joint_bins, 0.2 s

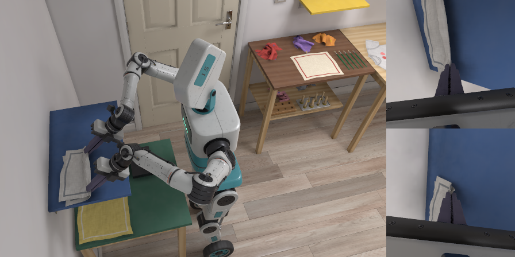R joints 124 4 -102 83 -99 77 -8, 585 43 1209, 71 0 -71, -71 0 -71, 2. L joints -37 134 53 108 86 -59 -28, 585 234 1209, 70 0 -71, -71 0 -70, 2. Torso joints 405. Base. Camera 378 1025 2419, -16 -63 -76, -97 24 1

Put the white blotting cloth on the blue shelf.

131 130 130 137 129 131 134 7 134 124 127 137 128 125 132 6 128 128 128 128
